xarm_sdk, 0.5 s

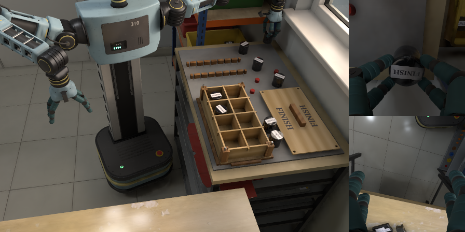R 363 -303 207, 0 0 -100, 0 100 0, 112, tips 19 -66 131, 19 66 131, -19 66 131, -19 -66 131. L 90 803 104, 0 0 -100, -96 28 0, 34, tips 19 25 131, 19 -25 131, -19 -25 131, -19 24 131. Base. Camera 1195 -300 980, -62 30 -72, 42 91 2
right.set_servo_cartesian([363.2, -302.8, 206.8, -180.0, -0.1, -180.0])
right.set_gripper_position(850)
right.move_thumb(18.6, -65.8, 131.2)
right.move_index(18.6, 65.7, 131.2)
right.move_middle(-18.6, 65.7, 131.2)
right.move_ring(-18.6, -65.7, 131.2)
left.set_servo_cartesian([90.0, 802.6, 104.2, 179.9, -0.1, -106.1])
left.set_gripper_position(258)
left.move_thumb(19.3, 24.6, 130.6)
left.move_index(18.6, -25.5, 131.1)
left.move_middle(-18.6, -24.9, 130.9)
left.move_ring(-18.6, 24.0, 130.6)
base.move(0.0, 0.0, 0.0)

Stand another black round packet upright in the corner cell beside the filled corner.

right.set_servo_cartesian([363.1, -303.0, 206.8, -180.1, -0.1, -180.0])
left.set_servo_cartesian([175.2, 748.5, 173.9, 180.1, -0.1, -121.7])
left.set_gripper_position(146)
left.move_thumb(18.2, 13.6, 127.6)
left.move_index(18.6, -8.7, 126.0)
left.move_middle(-18.6, -8.2, 125.9)
left.move_ring(-18.6, 9.0, 126.6)
base.move(0.1, 0.0, 0.0)
